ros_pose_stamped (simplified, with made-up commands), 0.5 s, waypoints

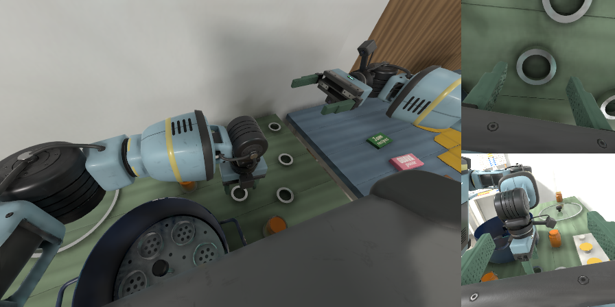R 459 -333 273, 0 100 0, 100 0 0, 110. L 390 -132 51, 0 1 -100, -13 -99 -1, 71. Base. Camera 187 -26 498, 58 -21 -78, -34 -94 0
right_pose: {position: {x: 0.4593, y: -0.3333, z: 0.2729}, orientation: {x: -0.499, y: -0.499, z: -0.500, w: 0.501}}
right_gripper: {position: 0.1100}
left_pose: {position: {x: 0.3902, y: -0.1318, z: 0.0508}, orientation: {x: -0.998, y: 0.066, z: 0.000, w: 0.003}}
left_gripper: {position: 0.0708}
base: {forward: 0.0000, left: 0.0000, turn_left: 0.000}

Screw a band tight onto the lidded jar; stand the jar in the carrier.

right_pose: {position: {x: 0.4592, y: -0.3333, z: 0.2730}, orientation: {x: -0.499, y: -0.499, z: -0.500, w: 0.501}}
left_pose: {position: {x: 0.3909, y: -0.1288, z: 0.0170}, orientation: {x: -0.998, y: 0.069, z: -0.004, w: -0.002}}
base: {forward: -0.0001, left: 0.0000, turn_left: 0.000}
